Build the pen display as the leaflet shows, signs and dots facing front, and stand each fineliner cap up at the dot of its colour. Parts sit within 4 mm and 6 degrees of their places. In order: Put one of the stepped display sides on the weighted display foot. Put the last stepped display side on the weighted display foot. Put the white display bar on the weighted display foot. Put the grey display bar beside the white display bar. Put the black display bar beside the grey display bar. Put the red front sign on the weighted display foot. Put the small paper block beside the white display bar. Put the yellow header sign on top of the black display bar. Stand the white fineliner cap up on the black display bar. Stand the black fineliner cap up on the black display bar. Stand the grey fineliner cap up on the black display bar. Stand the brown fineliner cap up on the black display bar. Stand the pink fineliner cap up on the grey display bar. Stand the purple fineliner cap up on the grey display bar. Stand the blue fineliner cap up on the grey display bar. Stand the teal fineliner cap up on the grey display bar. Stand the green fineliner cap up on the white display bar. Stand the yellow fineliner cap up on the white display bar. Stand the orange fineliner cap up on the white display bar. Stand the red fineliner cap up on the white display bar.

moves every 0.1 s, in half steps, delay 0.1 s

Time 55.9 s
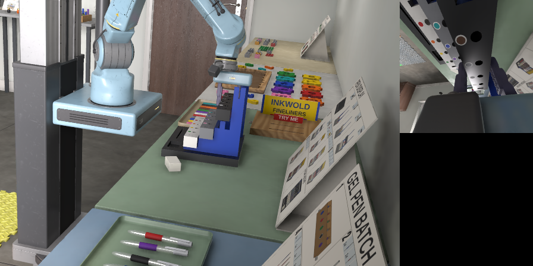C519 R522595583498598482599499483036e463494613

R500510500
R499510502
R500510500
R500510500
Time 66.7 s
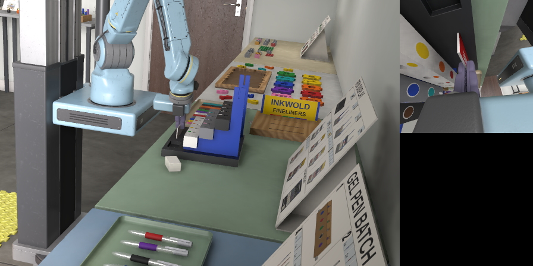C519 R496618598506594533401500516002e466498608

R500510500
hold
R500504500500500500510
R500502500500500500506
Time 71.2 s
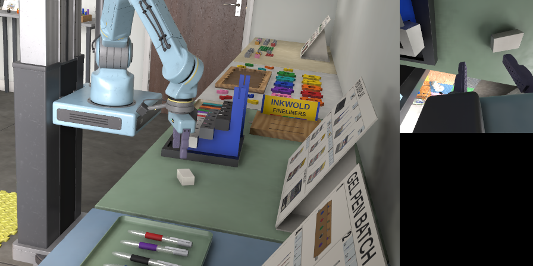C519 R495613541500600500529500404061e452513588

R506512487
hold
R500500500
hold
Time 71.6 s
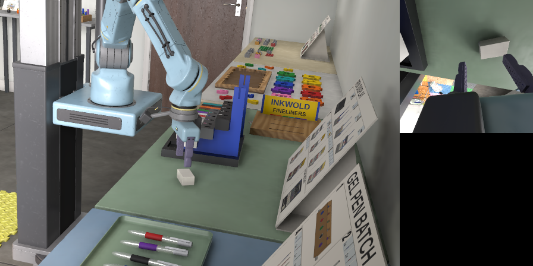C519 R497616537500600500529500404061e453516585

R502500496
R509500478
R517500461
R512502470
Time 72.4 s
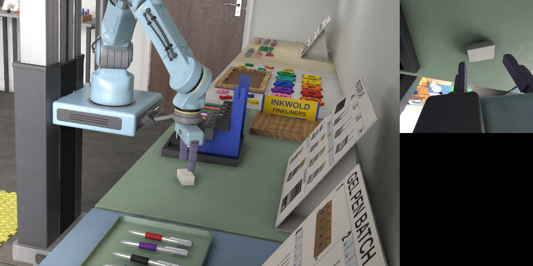C519 R500616531500600500529500404061e455520582

R500530500
R501538498
R501532498498500499490
R502520496
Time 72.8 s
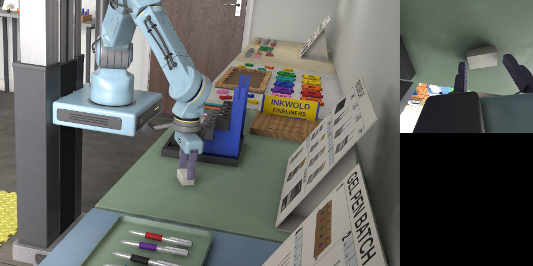C519 R500623531501600499529499404060e456524580

R503508495
hold
hold
R500498500500500500460
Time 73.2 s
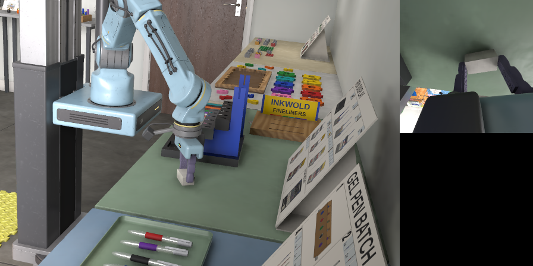C519 R500624530501600499529499404051e456525580

R500498500500500500460
R500500500500500500490
R500500500500500500490
R500498500500500500490
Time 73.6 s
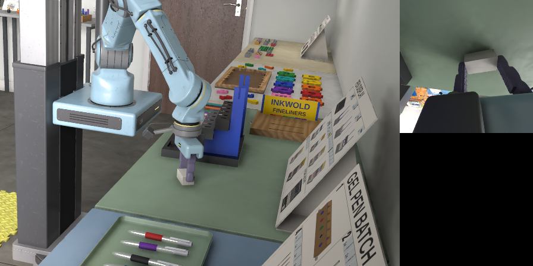C519 R500624530501600499529499404049e456525580

R500490500
R500482500
R500476500
R500478500
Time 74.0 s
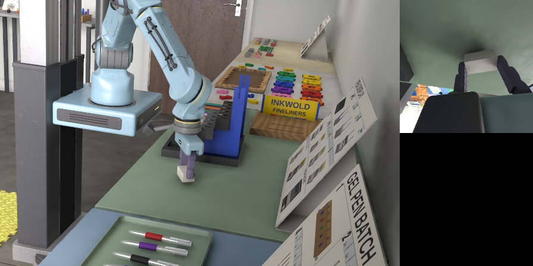C519 R500621530501600499529499404049e456524580

R500488500
R500496500
hold
hold
R498478504500502500500
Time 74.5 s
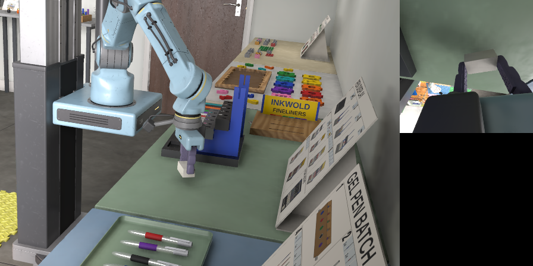C519 R500619530501600499529499404049e456522581

R495454515500506500500
R485436548500512500500e478438540
R475434582500520500500
R468450605500528500500
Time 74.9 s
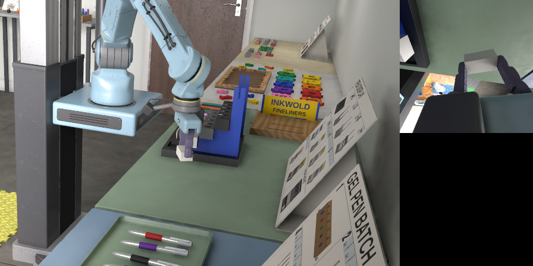C519 R497607540501600499520498402049e452510590

R469474621502532501500
R471498626502534501500
R478516625502534501500
R493540608502530501500
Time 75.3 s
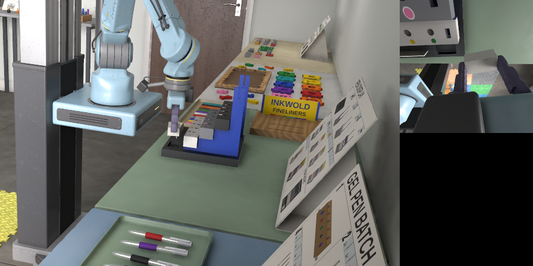C519 R491605566501600499495499400049e451495606

R508556589502524501500
R516552553500514500500
R516538521500506500500
R511522505
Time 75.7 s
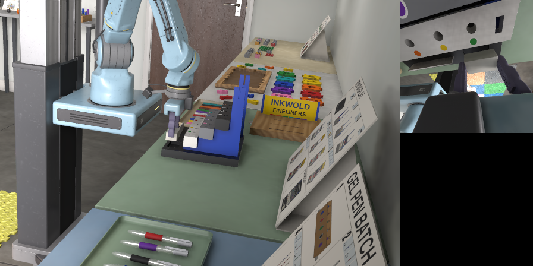C519 R493615579500600499483499401049e457496608

hold
hold
hold
hold
R501504498
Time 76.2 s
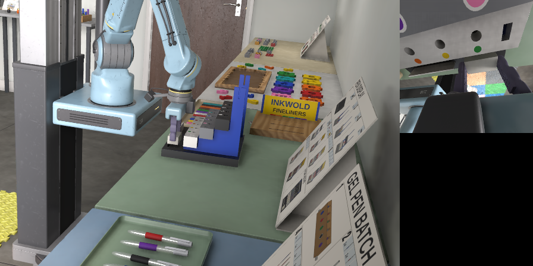C519 R494617579500600499483499401049e459497607

R501508498
R500510500
R500508500
R500508500
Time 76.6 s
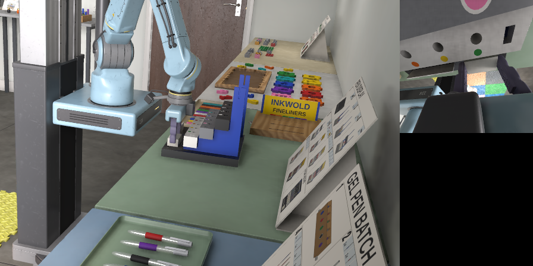C519 R494619579500600499483500401049e460498606

R500510500
R500510500
R500508500
R500506500
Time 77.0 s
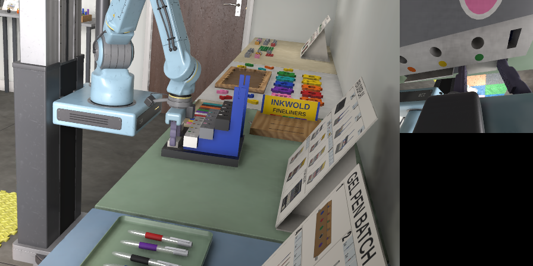C519 R494621579500600499483499401049e461500605

R500504500500500500510
hold
hold
hold
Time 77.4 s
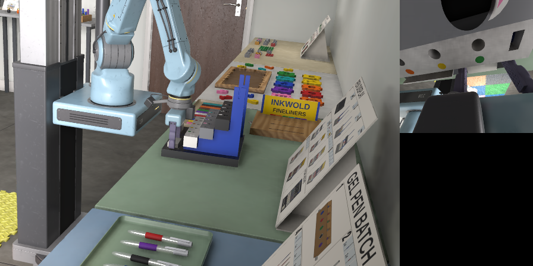C519 R494621579500600499483500401059e462500604

hold
R501500503
R500498504
R500498504
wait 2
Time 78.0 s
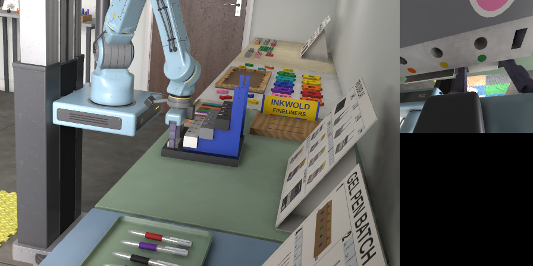C519 R494621580500600499483499401059e462499605

hold
R500482500
R501460503
R504424504
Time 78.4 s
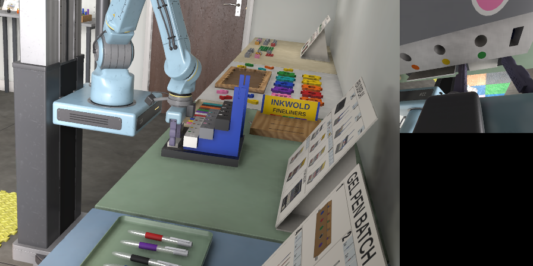C519 R494618580500600499483499401059e461499605

R512394508500502500460
R520380519500502500460
R531384528500500500460
R545390540500500500470e481464571
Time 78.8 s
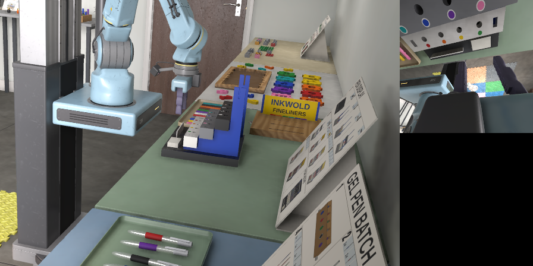C519 R498593584500600499482499402032e452486623

R556396550
R566408557
R576418567
R581432571500502500500
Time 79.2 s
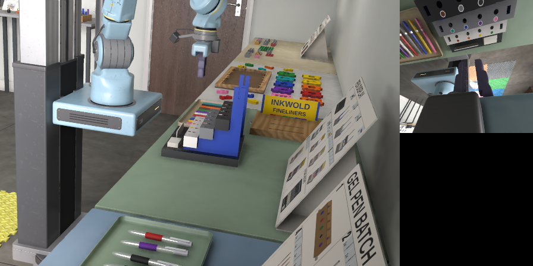C519 R512572597501600499482499402016e452481636

R584444575
R590454580
R589464582500500500500
R593474584
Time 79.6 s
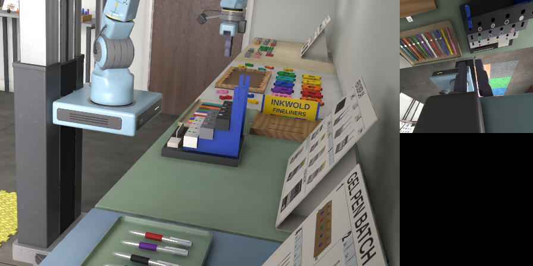C519 R530561614501600498481498402016e458481640

R594482586498502499500
R593492584e564524492
R594500586
R594512584499500502500
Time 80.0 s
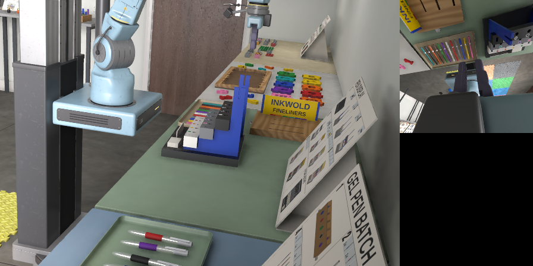C519 R548558631501600497480497402016e468485639

R594520586
R590530584498502499500
R587540581
R585554577
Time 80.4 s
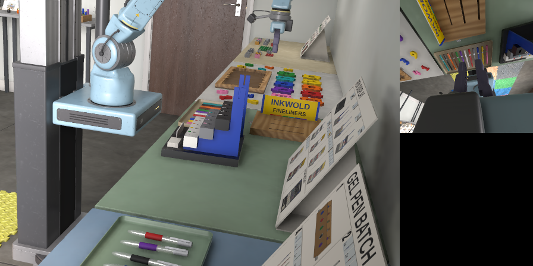C519 R568563650500600496479496402016e487494642

R582566574
R571580564498502499500
R559594556e573570523
R545604540
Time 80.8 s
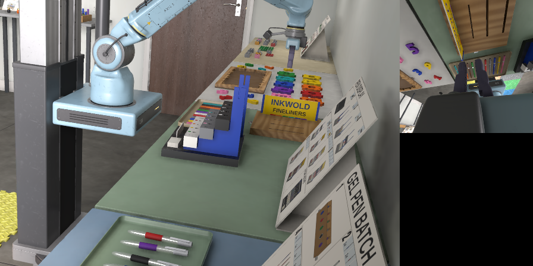C519 R585579666500600496478496402016e506507649

R530602526
R514576512
R505550503
R501522498
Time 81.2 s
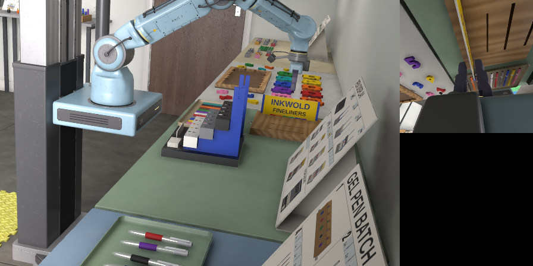C519 R590598671500600496478496402016e517519651

hold
hold
hold
hold
R498514499
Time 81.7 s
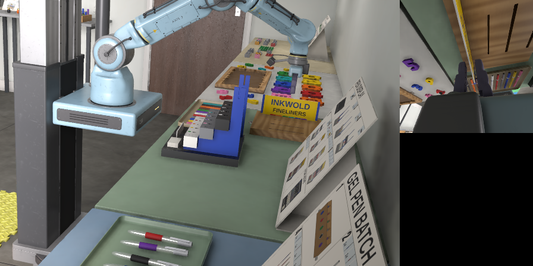C519 R590599671500600496478496402016e517521651

R498530499
R498548499
R500552500
R500542500
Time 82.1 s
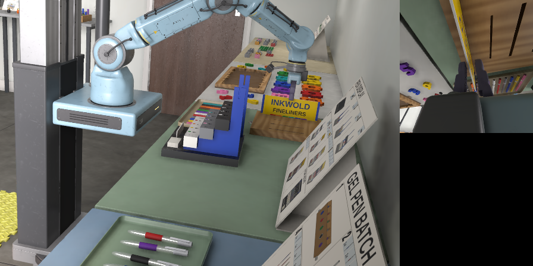C519 R590607671500600496478496402016e519523651

R499528497500500500497
R498510495
R499502493
hold
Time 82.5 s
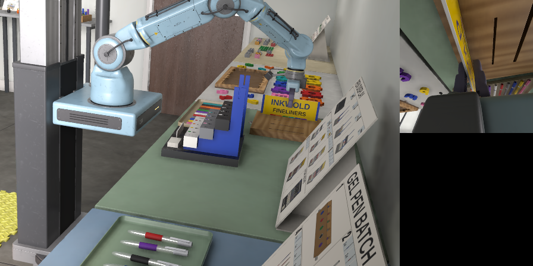C519 R590612670500600496478496402013e520526650

hold
R500500500500500500488
hold
hold
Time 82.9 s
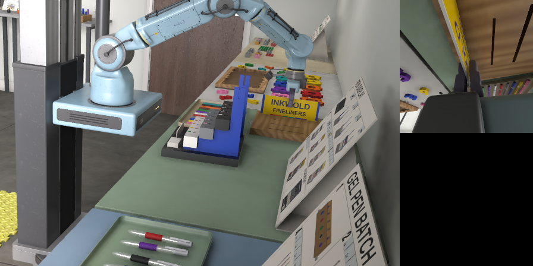C519 R590612670500600496478496402003e520525650

hold
hold
hold
R500498500
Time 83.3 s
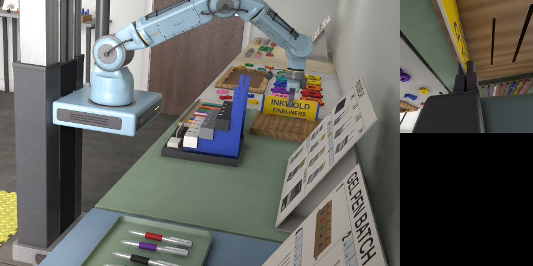C519 R590612670500600496478496402002e520525650

R500492500
R500484500
R500470500
R500462500e489486495
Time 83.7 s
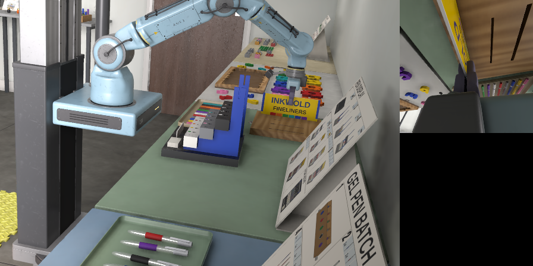C519 R590608670500600496478496402002e519524650

R500466500
R500480500
R499490502
R500496500
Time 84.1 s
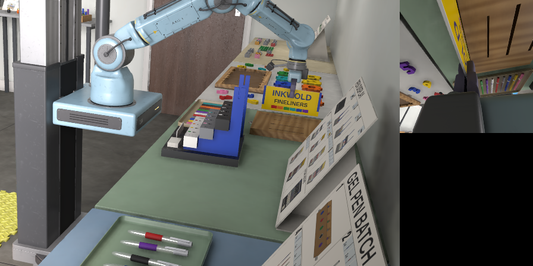C519 R590603670500600496478496402002e518522650

hold
hold
R498480499
R496454494500502500500
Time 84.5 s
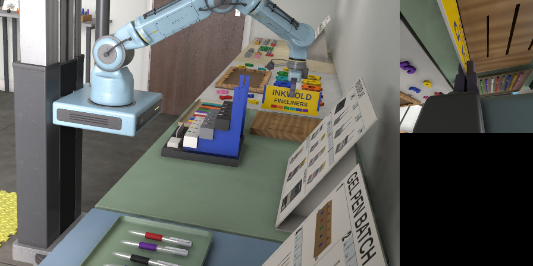C519 R590602670500600496478496402002e517521650

R489424481500510500500
R479408465500518500500
R467404446501526498500
R457412434503532499500
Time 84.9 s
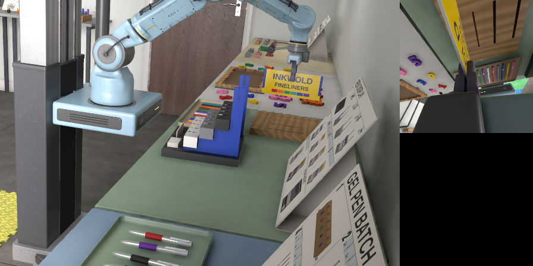C519 R585583662501600496466496406002e509510648

R451424422502538501500
R449434417500540500500e440452468
R446444411501544498500
R441450406501546498500
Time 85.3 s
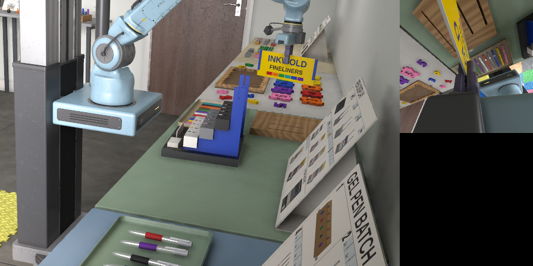C519 R576569647500600497443498418002e499502643

R440458408502546501500
R441462406502548501500
R439468401500548500500
R438472400501548498500
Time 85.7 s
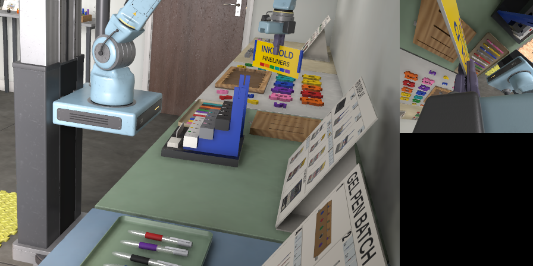C519 R561560623500600498415499448002e483492637

R438476400501550498500
R438480400500550500500
R438486400500550500500e466494474
R439492403500550500500
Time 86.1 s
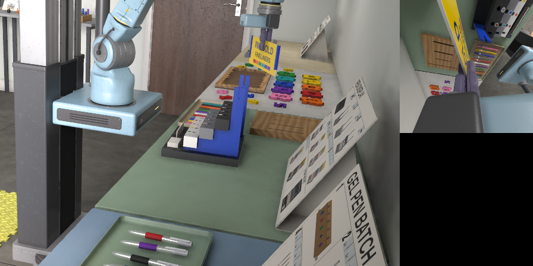C519 R549555604500600499402500479002e476489634

R440500406502546501500
R448508416502542501500
R464518442500530500500
R479518470498516499500
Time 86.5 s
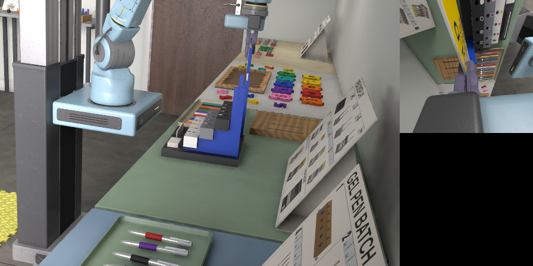C519 R537557583500600500401500514002e471490628

R494510490
R499504497
hold
R500500500
hold
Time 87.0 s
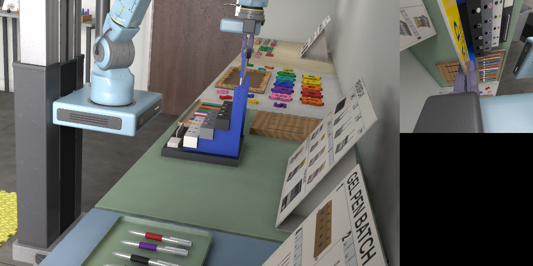C519 R536558582500600499401501517002e470490627

R500504500
R501510498
R501512498
R500510500
R499510502
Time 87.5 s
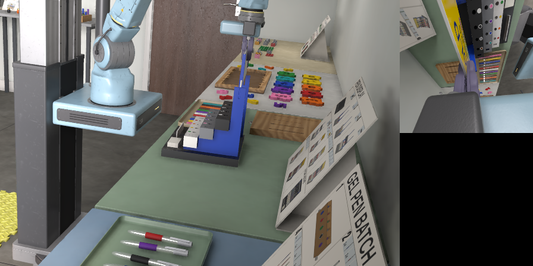C519 R536560582500600499401500516002e471490627

R500510500
R500510500
R500510500
R500510500
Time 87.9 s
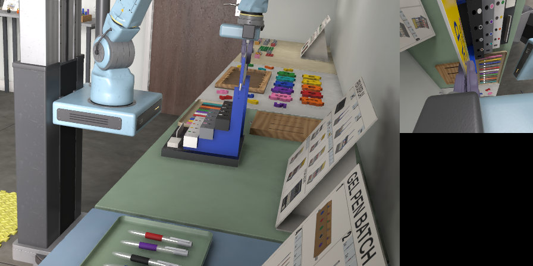C519 R536562582500600499401501516002e471490626

R500510500
R500510500
R500510500
R500510500
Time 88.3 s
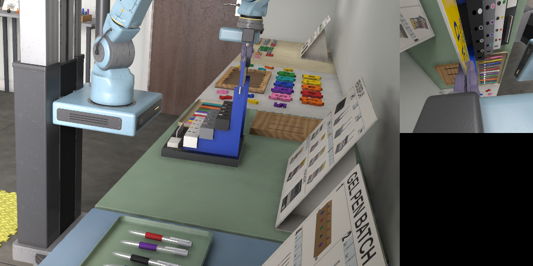C519 R536565582500600499401500516002e471491626

R500510500
R500510500
R500510500
R500508500
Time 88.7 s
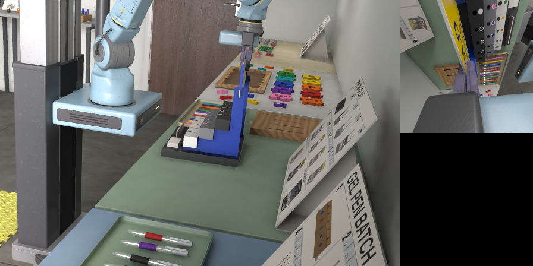C519 R536567582500600499401501517002e472491625

R500504500500500500510
R500500500500500500506
R500500500
hold
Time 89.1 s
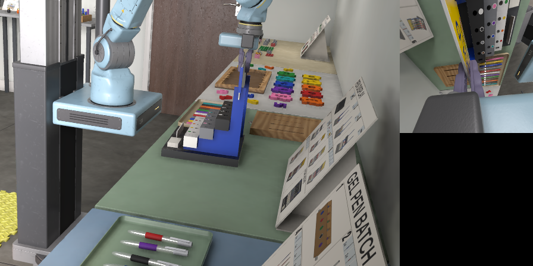C519 R536568582500600499401500517012e472491625

hold
R503498499
R505498498
hold
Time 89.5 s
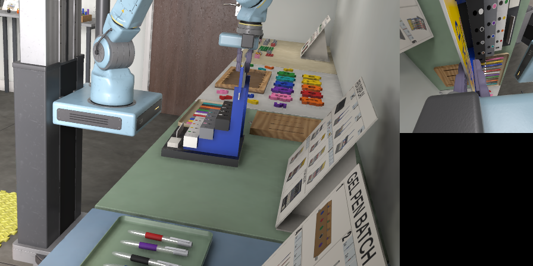C519 R536568581500600499401501517012e472492625

hold
hold
R499484502
R498464504
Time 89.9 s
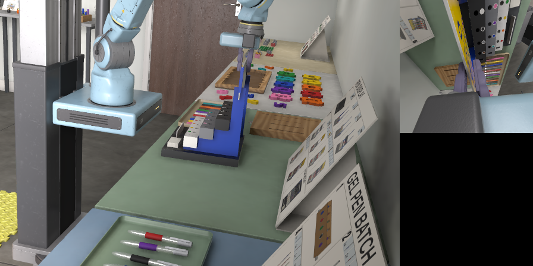C519 R537566581500600499401500517012e472491625

R497442514503494504500
R497432534505482509503
R491450567506466519500
R486474596510450525500
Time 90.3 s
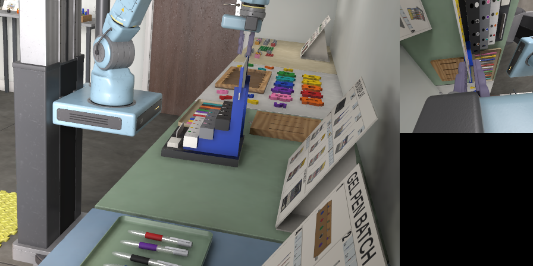C519 R536555587495600501400495507014e471489628

R485496608515444528500
R484508610517444529500e505496521
R484518610522444528500
R484526610527444527500
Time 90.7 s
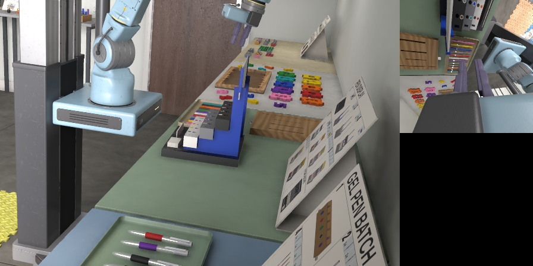C519 R532554610474596505409477465015e471487635

R485536613530446526500
R484544610530448526500
R484554606532450525500
R486564600534454521500
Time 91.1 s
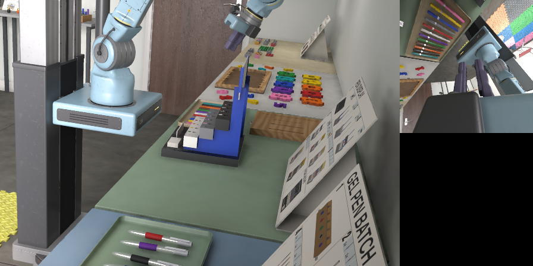C519 R528563634452587510437473427015e476489638

R488574592533462519500
R487584585531466518500
R489594573529470514500
R492602561525476512500e571560479
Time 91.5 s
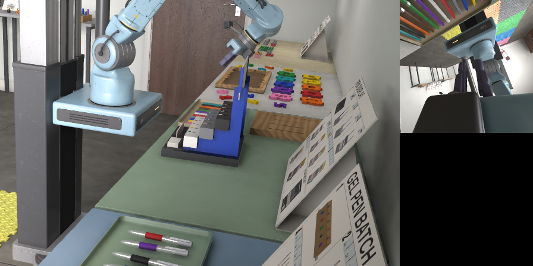C519 R525583656435575513467488406015e492498637

R494608548520482510500e571568477
R496610536515486505500
R494608526512492504500
R497600514506496501500
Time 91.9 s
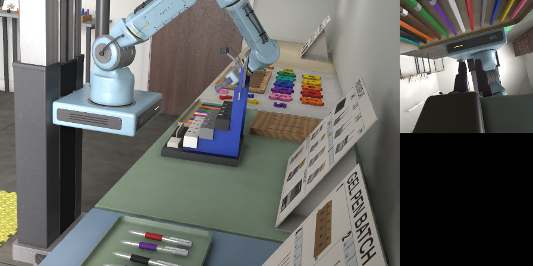C519 R523607664429569515478498402015e507514633

R499574506502498501500
R499542502
R500520500501500498500
hold
